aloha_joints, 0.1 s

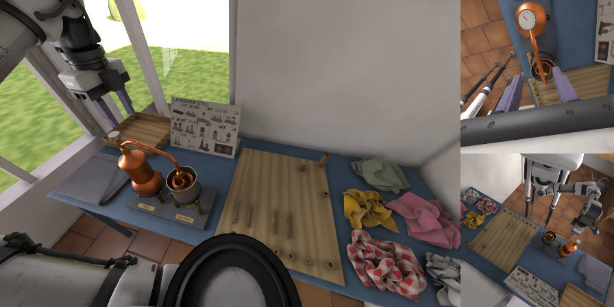R joints -92 113 64 93 -116 -112 93, 588 293 470, 0 0 -100, 97 -25 0, 48. Torso joints 670. Base. Camera 249 2 701, 68 2 -74, 3 -100 0
[-1.605, 1.964, 1.122, 1.625, -2.023, -1.960, 1.623, 0.44, 0.670, 0.000, 0.000, 0.000]

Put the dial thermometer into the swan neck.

done
